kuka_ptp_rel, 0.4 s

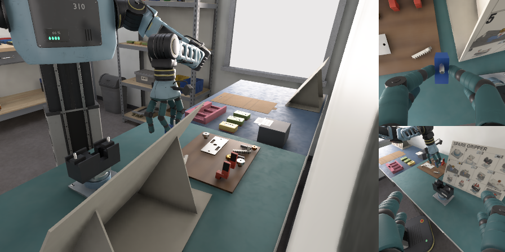R joints -32 50 59 127 -53 90 -137, 325 -302 352, 30 83 -48, 93 -37 -6, 112, tips 19 -66 131, 19 66 131, -19 66 131, -19 -66 131. L joints 47 44 -53 114 -122 100 -16, 450 168 149, 12 -2 -99, 30 -95 6, 14, tips 19 15 131, 19 -16 131, -19 -44 132, -19 44 132. Torso joints 799. Base. Camera 1032 -160 460, -74 52 -42, 56 83 4

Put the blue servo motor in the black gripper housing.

L: PTP_REL {A1 6.86, A2 -9.26, A3 -7.84, A4 -0.84, A5 1.38, A6 1.71, A7 -21.10}
L: GRIP(0.2)
